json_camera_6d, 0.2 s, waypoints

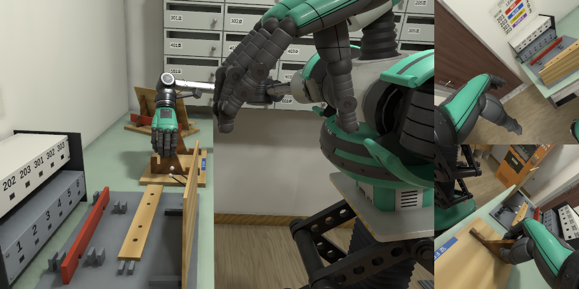R -143 25 941, -5 95 32, 17 32 -93, 9, tips 16 33 124, 20 58 126, 4 57 125, -13 54 122, -27 52 109. L 68 -25 293, -4 94 33, 100 4 1, 96, tips 15 12 123, 21 -106 124, 4 -106 125, -13 -107 122, -28 -104 102. Base. Camera 423, 5 -94 -32
{"right": {"position": [-0.143, 0.025, 0.941], "rotation": [0.984, -0.004, 0.177, 0.169, 0.324, -0.931], "gripper": 0.009, "thumb": [0.016, 0.033, 0.124], "index": [0.020, 0.058, 0.126], "middle": [0.004, 0.057, 0.125], "ring": [-0.013, 0.054, 0.122], "little": [-0.027, 0.052, 0.109]}, "left": {"position": [0.068, -0.025, 0.293], "rotation": [0.008, -0.326, 0.945, 0.999, 0.044, 0.007], "gripper": 0.096, "thumb": [0.015, 0.012, 0.123], "index": [0.021, -0.106, 0.124], "middle": [0.004, -0.106, 0.125], "ring": [-0.013, -0.107, 0.122], "little": [-0.028, -0.104, 0.102]}, "base": [0.000, 0.000, 0.000]}

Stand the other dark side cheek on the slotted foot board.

{"right": {"position": [-0.142, 0.014, 0.937], "rotation": [0.984, -0.021, 0.177, 0.174, 0.324, -0.930], "gripper": 0.024, "thumb": [0.015, 0.026, 0.124], "index": [0.020, 0.067, 0.126], "middle": [0.004, 0.066, 0.125], "ring": [-0.013, 0.064, 0.121], "little": [-0.027, 0.065, 0.109]}, "left": {"position": [0.068, -0.025, 0.294], "rotation": [0.016, -0.324, 0.946, 0.999, 0.052, 0.000], "gripper": 0.096, "thumb": [0.015, 0.012, 0.123], "index": [0.021, -0.106, 0.124], "middle": [0.004, -0.106, 0.125], "ring": [-0.013, -0.107, 0.122], "little": [-0.028, -0.104, 0.102]}, "base": [0.000, 0.000, 0.000]}
